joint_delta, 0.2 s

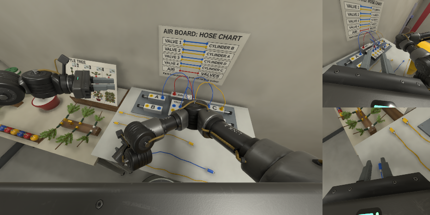R joints 61 -15 -95 112 -77 -67 146, 309 199 97, 40 59 -71, 82 -57 -1, 27. L joints 66 73 -64 127 -24 16 81, 479 204 342, 33 -90 -28, -94 -34 1, 28. Torso joints 781. Base. Head 0 53. Camera 124 0 649, 61 0 -80, 0 -100 0

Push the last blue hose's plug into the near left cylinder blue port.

R532466461501440497635500 L500499500500500499499500
